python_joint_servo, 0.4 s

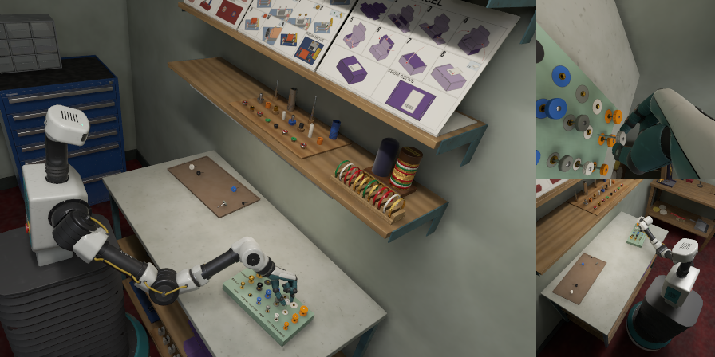R joints 51 31 74 2 -75 -24, 617 -573 97, -1 -59 -81, 100 -2 0, 6, tips 15 32 124, 16 61 125, 7 44 65, -10 42 58, -22 41 52. Torso joints 238. Base. Camera -15 -1197 1189, 49 66 -57, 84 -52 13
arm.servo_j([0.894, 0.542, 1.294, 0.031, -1.305, -0.414])
arm.gripper.move(0.006)
arm.move_thumb(0.015, 0.032, 0.124)
arm.move_index(0.016, 0.061, 0.125)
arm.move_middle(0.007, 0.044, 0.065)
arm.move_ring(-0.010, 0.042, 0.058)
arm.move_little(-0.022, 0.041, 0.052)
torso.move(0.238)
base.move(0.000, 0.000, 0.000)

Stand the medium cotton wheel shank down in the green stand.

arm.servo_j([0.879, 0.532, 1.279, 0.022, -1.278, -0.405])
arm.gripper.move(0.000)
arm.move_thumb(0.016, 0.037, 0.122)
arm.move_index(0.016, 0.057, 0.124)
arm.move_little(-0.021, 0.041, 0.052)
base.move(0.000, 0.000, -0.001)
